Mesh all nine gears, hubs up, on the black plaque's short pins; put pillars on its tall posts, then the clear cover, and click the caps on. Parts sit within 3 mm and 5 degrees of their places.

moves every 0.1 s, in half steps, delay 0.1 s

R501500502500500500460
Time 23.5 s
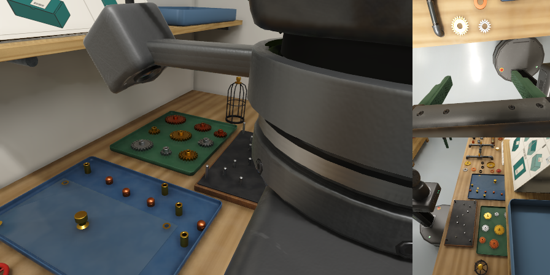C527 R509543266500600500545500589110e575437311

R498518518500500500460
R492544541500500500460
R485558568501498502500
R480554589
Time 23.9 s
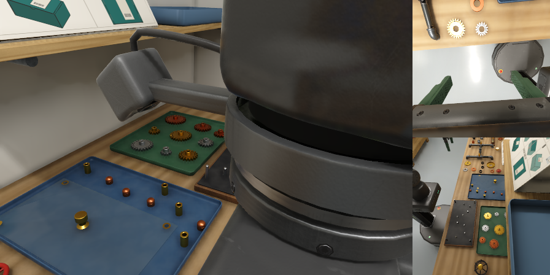C527 R508549272500600500545500589107e573437311

R479542602501498504460
R479532608501498504460
R477524609501498504474
R477522609501496504500
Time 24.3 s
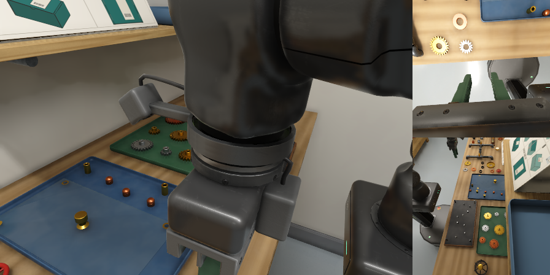C527 R503558294498600501544500590029e569437315

R477522609
R478524611503498503500
R478524611503498503500
R477524609503498503500
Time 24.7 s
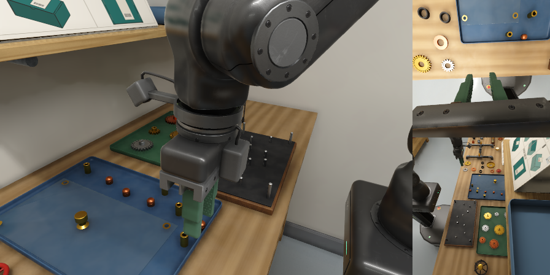C527 R498564317496600501542500591030e565438322

R477522609501498504500
R477522609501498504500
R475524610503498503500
R475524610503496503500
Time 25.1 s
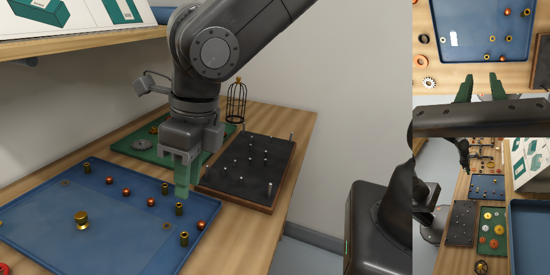C527 R493569341494600502540501592030e557440329

R477522609
R477522609501498504500
R475524610503498503500
R475524610503498503500
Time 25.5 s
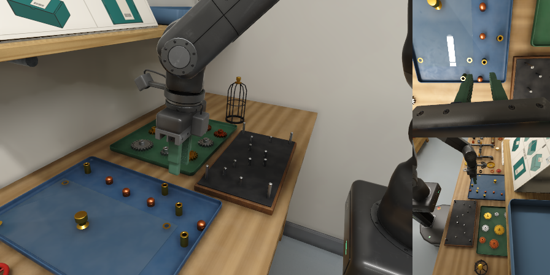C527 R487575368492600503538500593030e546445342

R476522607501498504500
R477522609501498504500
R477522609503498503500
R476524607503498503500
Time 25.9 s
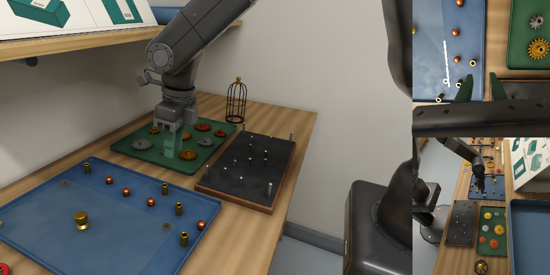C527 R482580389490599503537501593030e540450352

R478522607501496504500
R478522607
R479528604503498503500
R478538600503498503500
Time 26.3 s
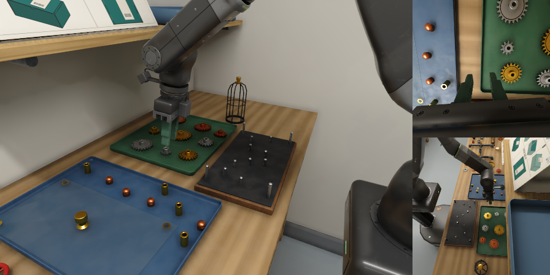C527 R477585412488599503534501594030e533459366

R482542584
R487540563501498502500
R493526537
hold
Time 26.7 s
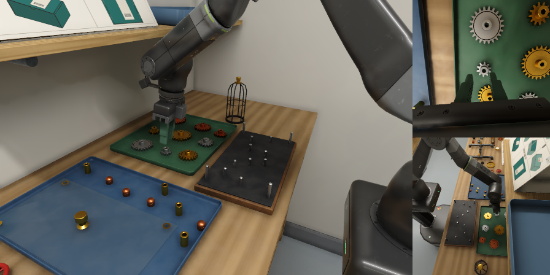C527 R473594429487599504533501594030e527470378

hold
R501498497
hold
hold
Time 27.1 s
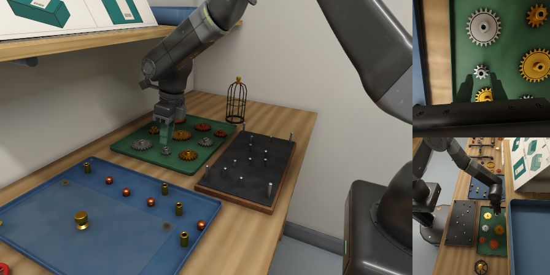C527 R473595430487599504533501594030e527471379

R501498497
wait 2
R502500499
R502514499
R501530497
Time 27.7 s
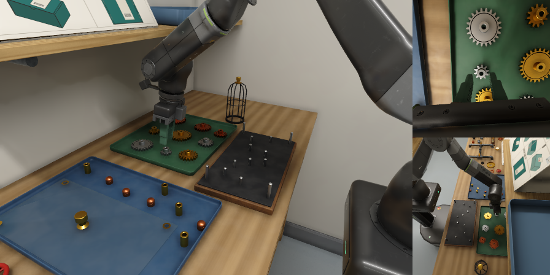C527 R473595430487599504533500594030e527471379

R499532498
R497526499
R498516501
R500506500
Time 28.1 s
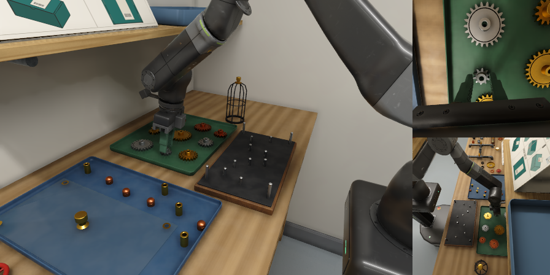C527 R473602430487599504533501594030e524476381

hold
R502500499503502501470
hold
R501498497500500500500
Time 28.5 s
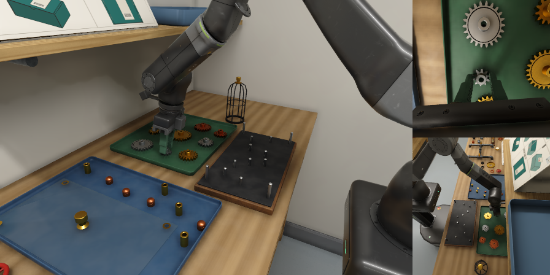C527 R473603430487599505534500594030e524476381

hold
hold
hold
R502494499
R502480499
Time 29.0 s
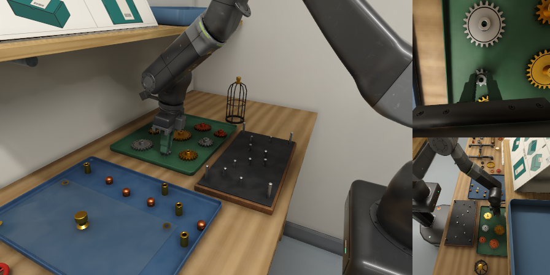C527 R473603430487599505534500594018e524476381

R506462498
R524452491
R549450483
R570450476
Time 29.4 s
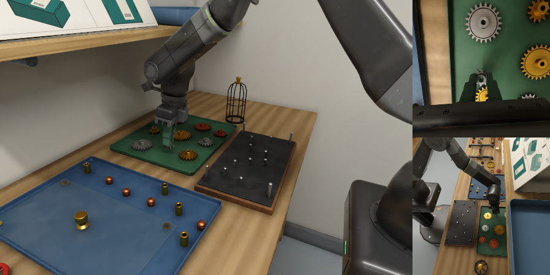C527 R478593428487599505534500594018e530468378

R583454471500502500500
R590460468
R594468466
R596478466
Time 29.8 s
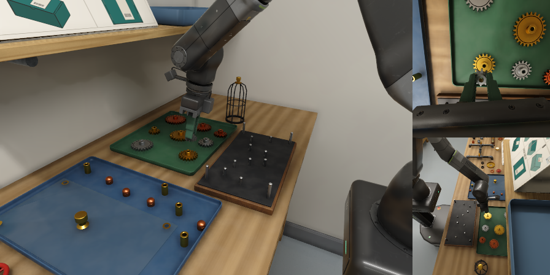C527 R495586422486599505534500594018e539458374

R594488466499502498500
R595496468
R595502468500502500500
R592506467
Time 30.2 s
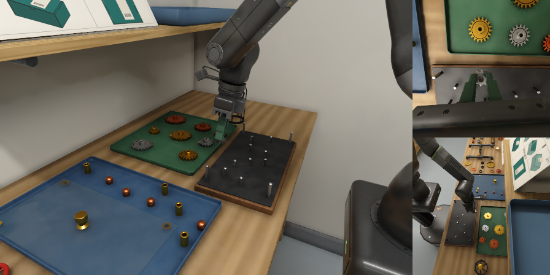C527 R518584414486599505536500593018e553448369

R585508470
R568508476499502498500
R549506482
R526504490
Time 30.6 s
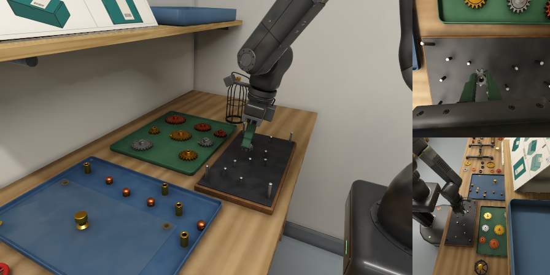C527 R533586409487599505536500593018e559445369

hold
hold
hold
hold
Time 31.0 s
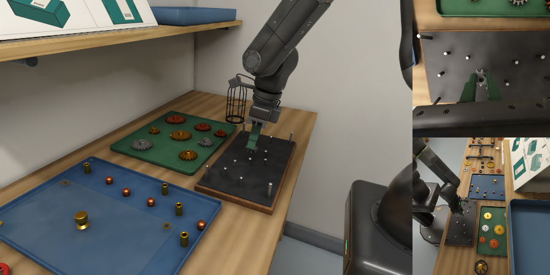C527 R534586409487599505536500593018e559445369

R501516497
R501534497501500502500
R499538498
R499532498
R501526497
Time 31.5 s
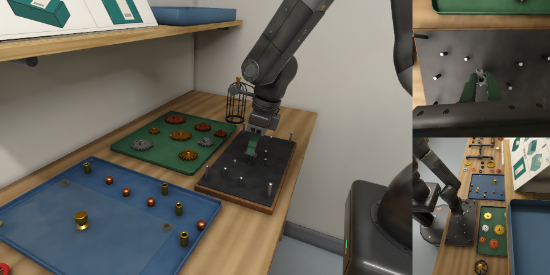C527 R534593409486599505536500593018e554449374

R501522497
R502518499
R502514499
hold
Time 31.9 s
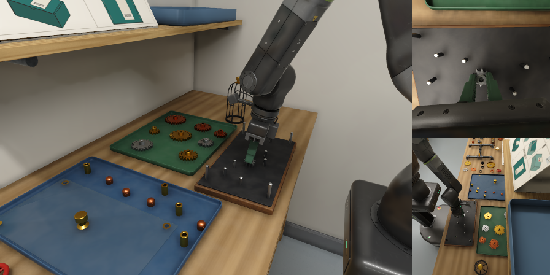C527 R534597409486599505536500593018e551451376

hold
R501500497
hold
R502500499500500500512
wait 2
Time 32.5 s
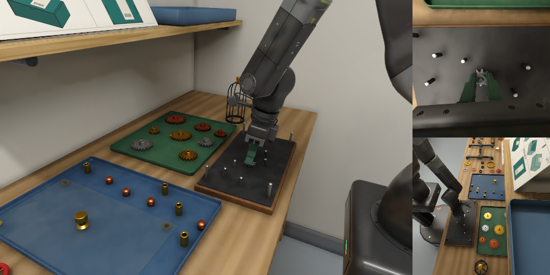C527 R534598409486599505536500593018e550452377

hold
R499496498
R499476498
R497458499
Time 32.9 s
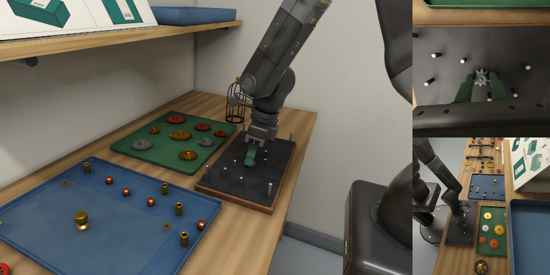C527 R534598409486599505536500593030e550452377

R481454507499502498500
R461460515499504496500
R442470522498504494500
R429476527498504494500
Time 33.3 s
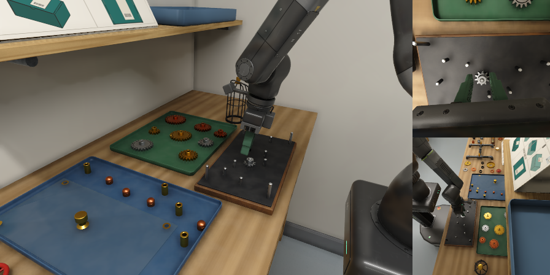C527 R529589410488599505538500593030e555448371

R421484530497504493500
R420490530497506493500
R420498532498506494500
R422508532498504494500
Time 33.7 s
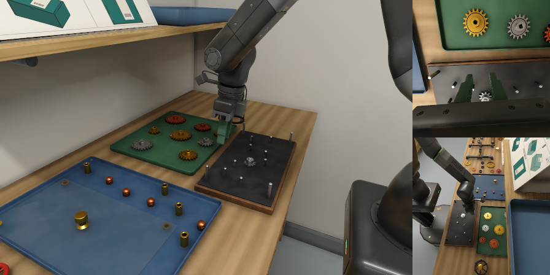C527 R513586417494600503541500591030e548451372

R423522529498504494500
R429532527496504495500
R444536521497504497500
R461532515499502498500
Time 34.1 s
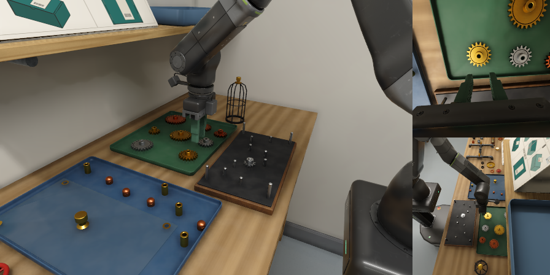C527 R496590424499600501544500590030e536461377

R481518505
R496506500500500500500
hold
hold
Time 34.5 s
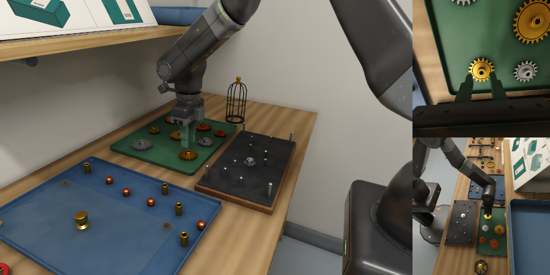C527 R490595426500600500545500589030e531467379

hold
hold
R502496499
hold
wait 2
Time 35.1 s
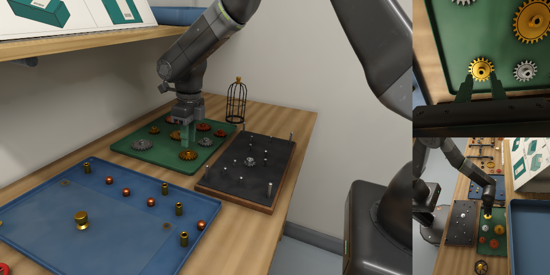C527 R490595426500600500545500589030e531467379

R502516499
R502534499
R502536499
R500526500
R502514499
